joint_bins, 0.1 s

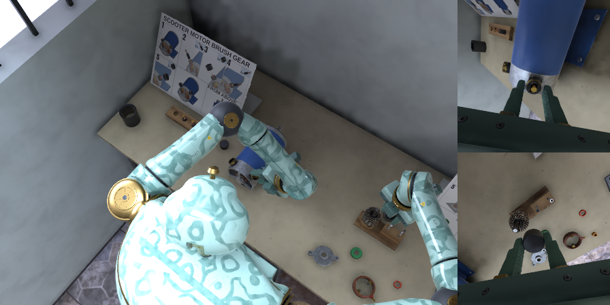R joints 116 51 -113 98 -109 95 -142, 507 -295 980, -1 0 -100, -40 -92 1, 33. L joints 109 -7 -127 91 144 -120 131, 407 98 907, 0 71 -70, 0 -70 -71, 30. Torso joints 305. Base. Camera -27 -199 2143, 32 31 -89, 61 -79 -6

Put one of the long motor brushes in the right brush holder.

128 128 128 128 128 128 128 54 129 127 128 127 130 128 128 70 128 128 128 128
